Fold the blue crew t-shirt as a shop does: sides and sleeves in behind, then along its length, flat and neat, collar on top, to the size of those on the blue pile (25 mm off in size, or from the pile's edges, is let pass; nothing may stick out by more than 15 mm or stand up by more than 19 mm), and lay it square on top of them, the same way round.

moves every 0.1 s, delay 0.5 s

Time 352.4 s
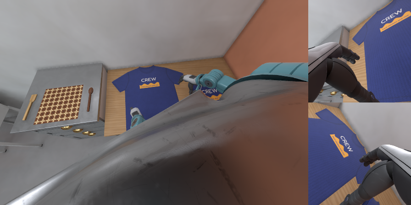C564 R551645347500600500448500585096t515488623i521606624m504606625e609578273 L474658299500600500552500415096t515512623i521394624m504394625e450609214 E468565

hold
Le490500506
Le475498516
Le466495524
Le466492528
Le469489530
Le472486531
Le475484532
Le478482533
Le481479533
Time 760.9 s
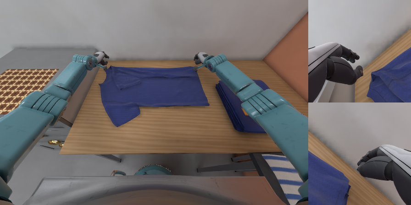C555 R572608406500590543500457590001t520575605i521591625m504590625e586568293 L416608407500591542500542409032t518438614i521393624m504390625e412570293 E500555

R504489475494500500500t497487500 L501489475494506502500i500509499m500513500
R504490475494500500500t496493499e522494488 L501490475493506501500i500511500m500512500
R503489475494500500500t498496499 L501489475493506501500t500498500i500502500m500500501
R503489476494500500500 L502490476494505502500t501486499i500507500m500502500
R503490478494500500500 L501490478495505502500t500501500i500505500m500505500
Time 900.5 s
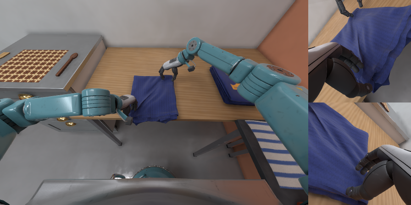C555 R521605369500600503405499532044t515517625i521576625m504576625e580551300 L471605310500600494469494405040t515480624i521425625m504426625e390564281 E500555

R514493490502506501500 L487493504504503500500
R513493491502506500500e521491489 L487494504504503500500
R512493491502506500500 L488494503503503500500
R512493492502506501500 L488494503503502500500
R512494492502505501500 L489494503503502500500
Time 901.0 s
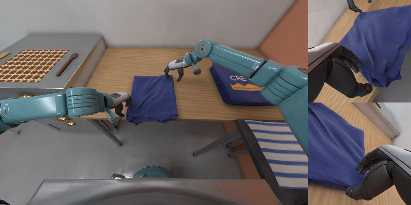C555 R528602364500600507410497543044t515517625i521576625m504576625e594549295 L464602312500600502463501407040t515480624i521425625m504426625e382559275 E500555

R511494493502505500500 L490495503503502500500
R509495493501505500500 L490495503503502500500
R508495493501504500500 L491496502503502500500
R508496494501503500500 L492497502502502500500
R508496495501503500500 L493497502502502500500
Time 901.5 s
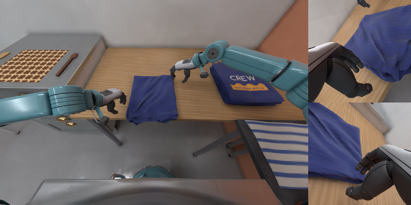C555 R534598359500599511415494553044t515517625i521576625m504576625e604546289 L458598314500600508459507409040t515480624i521425625m504426625e376555268 E500555

R505498497
L499499500
hold
hold
hold
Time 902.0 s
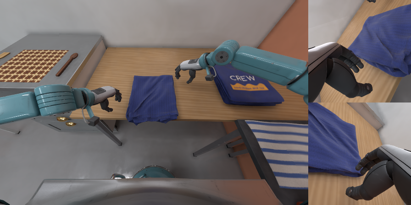C555 R539595356501599514419492559044t515517625i521576625m504576625e610544285 L453596316500599513455512411040t515480624i521425625m504426625e372552263 E500555

hold
R500500500 L499499500
hold
hold
L500500501
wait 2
B495501499
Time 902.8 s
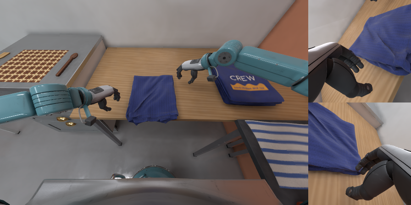C555 R540595355501599514420492559044t515517625i521576625m504576625e610544284 L452595316500599514455513412040t515480624i521425625m504426625e372552262 E500555

B483503498
B468505497
B456507496
B447509495
B442510494
B442509494
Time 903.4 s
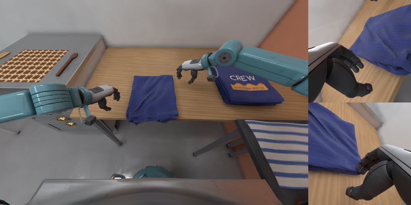C555 R540595355501599514420492559044t515517625i521576625m504576625e610544282 L452596316500599514455512412040t515480624i521425625m504426625e371551260 E500555

L500500499 B445509495
B452508496
B462506496
B475504497
B489502499
